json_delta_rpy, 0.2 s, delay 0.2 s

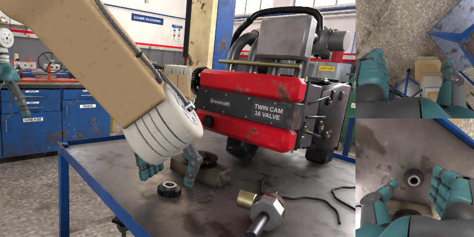R 427 -447 61, 1 1 -100, 34 94 1, 92, tips 0 -61 180, 43 57 184, 14 57 184, -14 57 184, -43 57 184. L 652 241 144, 0 0 -100, 0 -100 0, 156, tips 0 97 180, 43 -93 183, 14 -93 183, -14 -93 183, -43 -93 183. Camera -329 -543 379, 97 11 -20, 12 -99 7

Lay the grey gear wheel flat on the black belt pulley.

{"right": {"position": {"x": 0.2, "y": -1.2, "z": -14.6}, "grip": 0.53, "thumb": {"thumb_x": 0.0, "thumb_y": 3.6, "thumb_z": -0.5}, "index": {"index_x": 0.0, "index_y": 0.1, "index_z": 0.0}, "middle": {"middle_x": 0.0, "middle_y": 0.1, "middle_z": 0.0}, "ring": {"ring_x": 0.0, "ring_y": 0.1, "ring_z": 0.0}, "little": {"little_x": 0.0, "little_y": 0.1, "little_z": 0.0}}}
